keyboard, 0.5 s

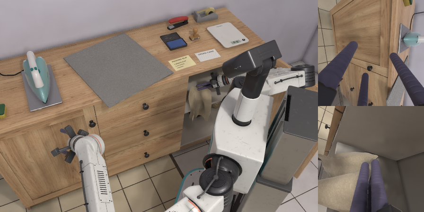R 268 1296 1333, -87 47 10, -48 -88 0, 9. L -363 1040 741, -55 61 57, -43 -79 44, 81. Camera 1855, 1 74 67, 100 -2 0

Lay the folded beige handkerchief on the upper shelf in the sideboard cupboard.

R> a14 f6 w61 i9 e6 j2 x2
